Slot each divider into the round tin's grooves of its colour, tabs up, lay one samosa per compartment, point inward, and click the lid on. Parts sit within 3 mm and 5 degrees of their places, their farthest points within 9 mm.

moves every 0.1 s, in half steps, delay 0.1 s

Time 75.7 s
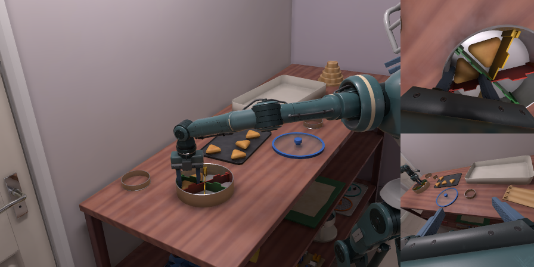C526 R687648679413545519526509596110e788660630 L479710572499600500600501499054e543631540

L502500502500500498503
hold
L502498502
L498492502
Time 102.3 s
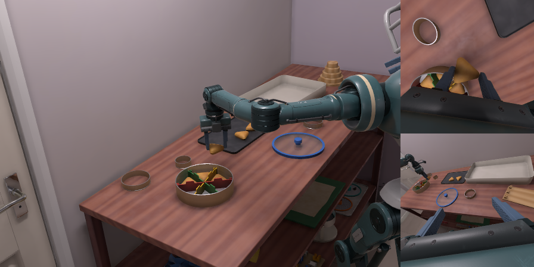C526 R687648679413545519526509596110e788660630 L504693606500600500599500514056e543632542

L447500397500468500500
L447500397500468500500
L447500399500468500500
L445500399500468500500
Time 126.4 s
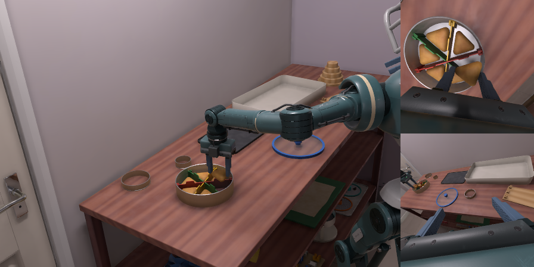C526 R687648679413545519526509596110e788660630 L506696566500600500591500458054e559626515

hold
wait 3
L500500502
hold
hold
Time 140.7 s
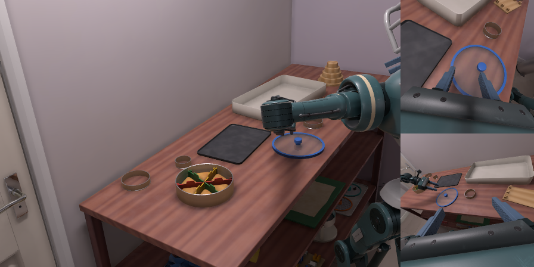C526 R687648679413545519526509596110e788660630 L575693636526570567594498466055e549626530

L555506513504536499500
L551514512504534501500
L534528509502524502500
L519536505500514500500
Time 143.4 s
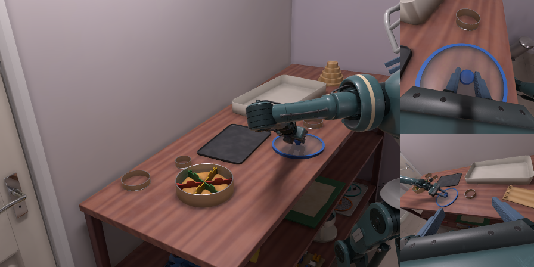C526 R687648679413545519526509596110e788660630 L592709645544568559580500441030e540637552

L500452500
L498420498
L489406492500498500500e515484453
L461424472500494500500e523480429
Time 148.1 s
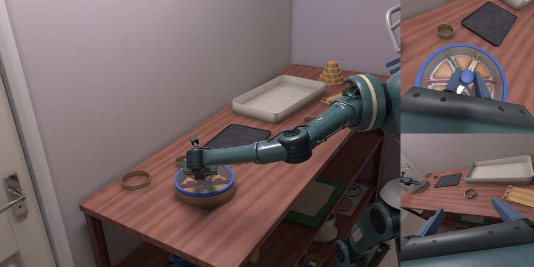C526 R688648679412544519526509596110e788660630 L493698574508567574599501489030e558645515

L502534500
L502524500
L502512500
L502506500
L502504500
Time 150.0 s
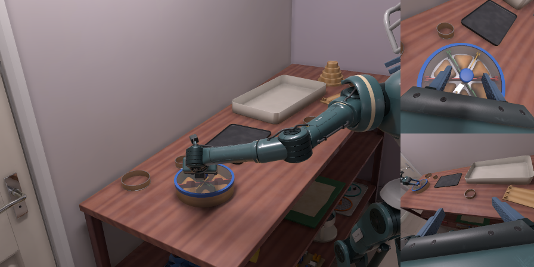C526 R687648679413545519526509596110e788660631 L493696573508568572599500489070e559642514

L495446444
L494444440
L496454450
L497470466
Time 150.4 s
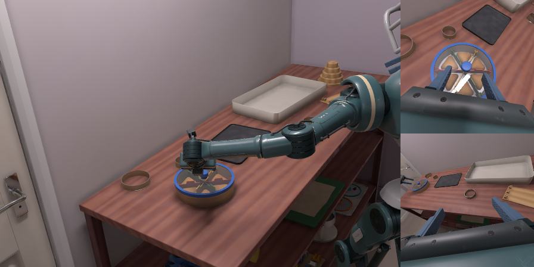C526 R687648679413545519526509596110e788660631 L492685562508568572599500489070e561638512

L497486484
L499496494
hold
hold
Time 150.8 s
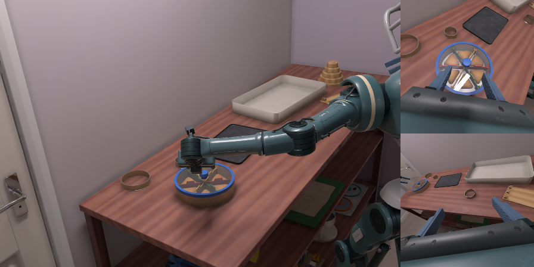C526 R687648679413545519526509596110e788660631 L491680557508568572599500489070e561636512

hold
hold
hold
hold
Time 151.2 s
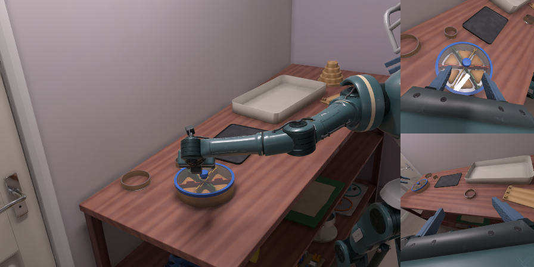C526 R687648679413545519526509596110e788660631 L491681557508568572599500489070e561636512

hold
hold
hold
hold
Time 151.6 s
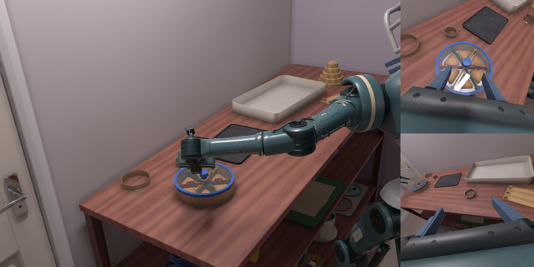C526 R687648679413545519526509596110e788660631 L491681557508568572599500489070e561636512

done
